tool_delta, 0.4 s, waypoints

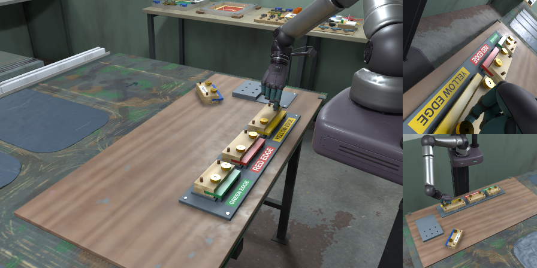R 265 541 1151, 0 100 0, -34 0 -94, 9, tips 15 30 124, 15 63 126, 7 43 71, -10 40 63, -21 40 57. Base. Camera 602, 1 50 87, 100 -1 0

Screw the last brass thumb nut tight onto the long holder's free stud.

R500500500500499592491t501518494i503480493m500500495r500500495l501501497 B500500500
